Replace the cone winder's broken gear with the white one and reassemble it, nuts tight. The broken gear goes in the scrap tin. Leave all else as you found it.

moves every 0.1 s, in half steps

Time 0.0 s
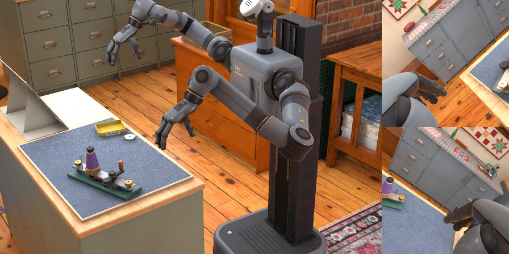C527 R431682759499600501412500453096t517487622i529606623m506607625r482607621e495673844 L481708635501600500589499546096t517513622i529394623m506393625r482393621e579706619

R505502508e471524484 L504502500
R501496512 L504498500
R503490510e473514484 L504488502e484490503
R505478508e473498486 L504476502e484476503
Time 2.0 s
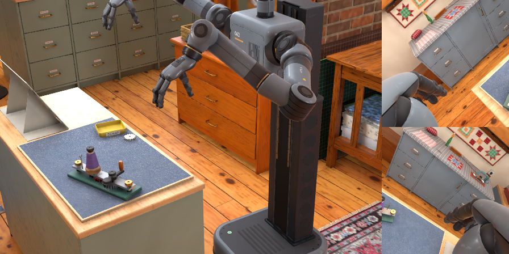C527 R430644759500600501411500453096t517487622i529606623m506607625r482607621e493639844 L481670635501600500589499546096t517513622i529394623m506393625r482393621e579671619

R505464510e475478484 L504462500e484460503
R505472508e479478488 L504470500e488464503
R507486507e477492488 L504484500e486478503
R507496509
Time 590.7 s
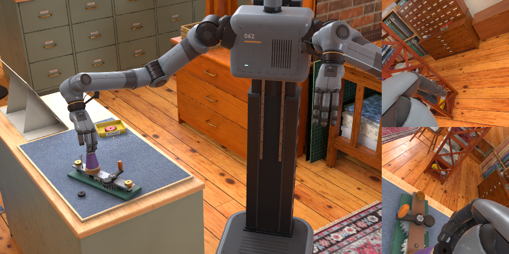C527 R399734678498600499537500407020t517530623i525567624m506565624r487541562e462695752 L587668593501600501529499596096t517513622i529394623m506393625r482393621e668665652

R504500502500584500500t501506499i500495499
R506498502498608500500t501506499i500496499r500500497e564556519
R504498502498614502500t501507498r500501497
R502500502498616502500t501508498i500495499m500494498e564552477
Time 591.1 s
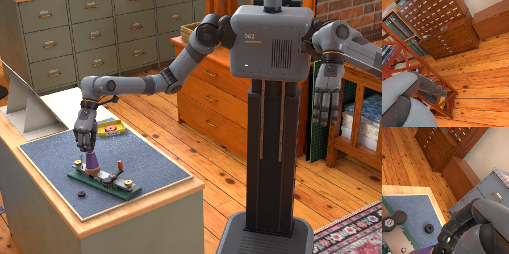C527 R400735678499600500459499409020t517530623i525567624m506565624r487541558e475706759 L587668593501600501529499596096t517513622i529394623m506393625r482393621e668665652

R502500502498618502500t501509498
R502500500498616502500i500494499r500501499
R502500500500616502500t500510497m500494498
R500500500500616500500i499493498r500501499
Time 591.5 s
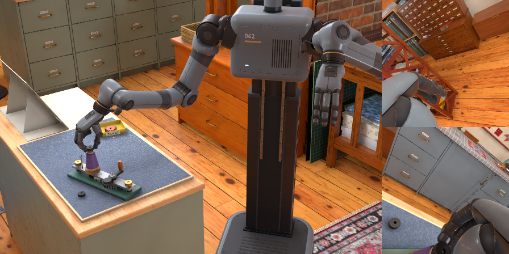C527 R400735678499600499407498465019t517529623i525566624m506564624r487542557e489716748 L587668593501600501529499596096t517513622i529394623m506393625r482393621e668665652

R500500500500616500500
R500500502502616502500
R500500502502616502500
R498498502502616500500t502512497i500496499m500496499e464456376
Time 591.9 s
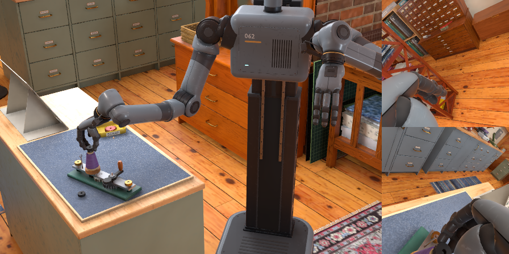C527 R399735678498600498413500550019t516528623i525565624m506563624r486543556e490715725 L587668592501600501529499596096t517513622i529394623m506393625r482393621e668665652

R498498502502614500500
R500498504502582500500
R500498504502534500500t503511498
Rt501505499i500498500m500498499
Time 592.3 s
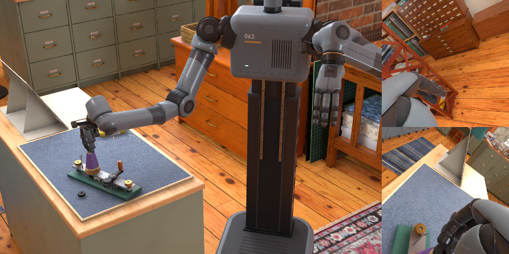C527 R399736678498600499456500590020t516528623i525565624m506563624r486543556e485708710 L587668592501600501529499596096t517513622i529394623m506393625r482393621e668665652

Rt500499500i500500499m500500499
R500500504500464498500t500499500i500501500m500501500
R500500502500416498500t500499500i500502500m500502500
R504502504500390498500
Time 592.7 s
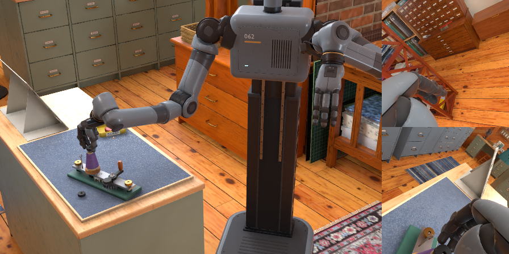C527 R399735678498600499424500565024t516525623i525566624m506565624r486543556e488712717 L587668592501600501529499596096t517513622i529394623m506393625r482393621e668665652

R506502506500384500500i500501500e509526594
R504502504502382500500
R502502504502382498500i500499500
R502504502500382498500m500502500r500500501
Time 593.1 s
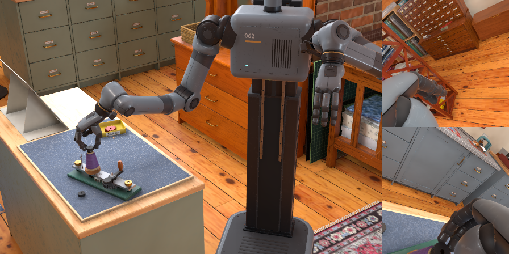C527 R399735678499600500402499482024t516525623i525567624m506565624r486543556e490717739 L587668593501600501529499596096t517513622i529394623m506393625r482393621e668665652

R502504502498382498500i500499500m500503500r500499502e458478578
R502502504498382498500
R502500506500384498500
R502500506500384498500i500501500
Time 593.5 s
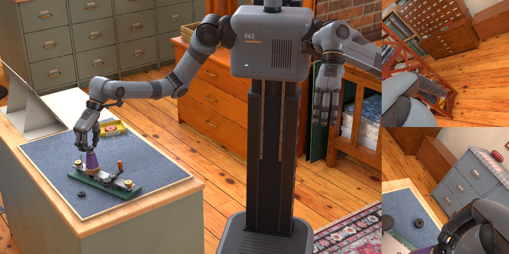C527 R400735678498600501451500413026t516525623i525567624m506568624r487542558e481710757 L587668593501600501529499596096t517513622i529394623m506393625r482393621e668665652

R500500506498384498500i500499500e415442491
R500500504498382498500i500499500
R500498502498382498500
R500496504498418498500
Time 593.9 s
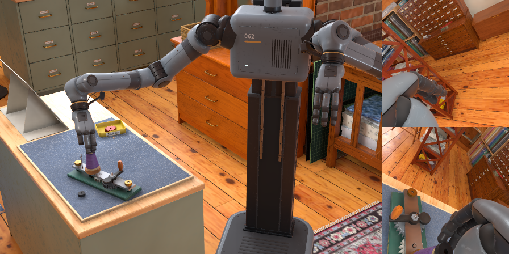C527 R400735678498600500526500403025t516525623i525567624m506568624r487542558e464697755 L587668593501600501529499596096t517513622i529394623m506393625r482393621e668665652

R500494504498466498500
hold
hold
Rt501501500i500501500r500499505
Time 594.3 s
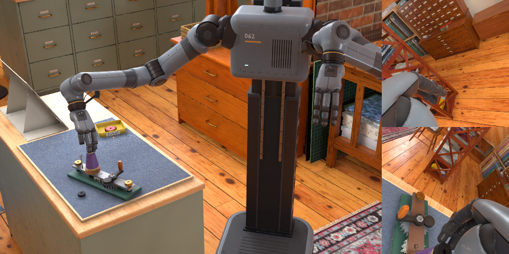C527 R400734678498600499540500408026t516525623i525567624m506568624r487542558e461695753 L587668593501600501529499596096t517513622i529394623m506393625r482393621e668665652

Rr500499509
Rt502505500i500499500m500498500r500499507
Rt501509498i500496499m500496499r500500501
Rt501512497i499494499m500495498r500500497
